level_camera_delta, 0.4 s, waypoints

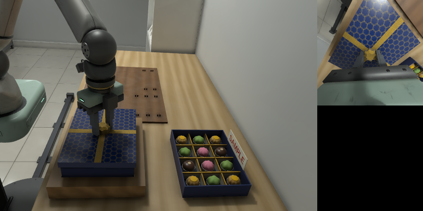R -117 419 548, 0 100 0, 65 0 76, 35. Base. Camera 528, 4 52 85, 100 -8 0

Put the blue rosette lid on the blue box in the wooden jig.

R502500502500500500490 B500500500
